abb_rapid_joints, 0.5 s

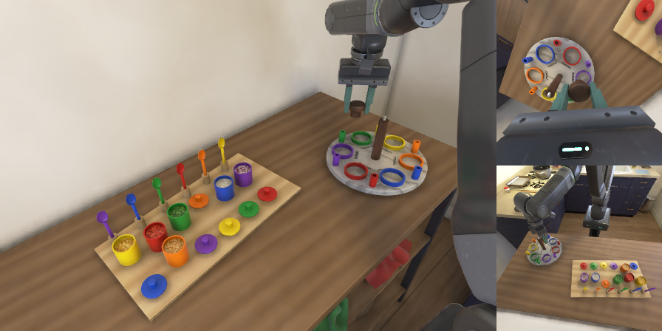R joints 22 43 64 0 73 21, 583 -277 203, 0 1 -100, 68 73 1, 38. Torso joints 503. Base. Camera 99 313 631, 68 -36 -64, -52 -85 -7
MoveAbsJ [21.7,43.2,63.8,0.5,73.1,21.0], vmax, fine, tool0;
g_MoveTo 38.1;
Set_torso [503.2];
Set_base [0.0,0.0,0.0];

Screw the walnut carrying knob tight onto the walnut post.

MoveAbsJ [29.5,45.6,60.8,0.0,73.5,0.7], vmax, fine, tool0;
g_MoveTo 0.2;
Set_base [-0.1,0.0,0.0];
